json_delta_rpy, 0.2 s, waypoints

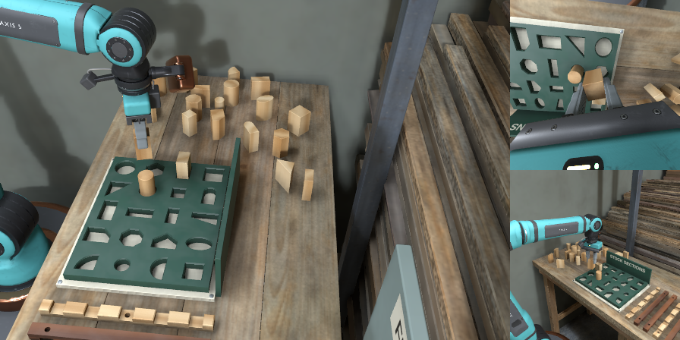R 461 -40 133, 0 1 -100, -27 96 1, 31. Camera 695 -863 791, 0 75 -67, 100 3 4

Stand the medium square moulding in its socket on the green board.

{"arm": {"position": {"x": 34.9, "y": -66.0, "z": 0.9}, "rotation": {"roll": -0.7, "pitch": -0.1, "yaw": -5.0}, "grip": 0.00}}
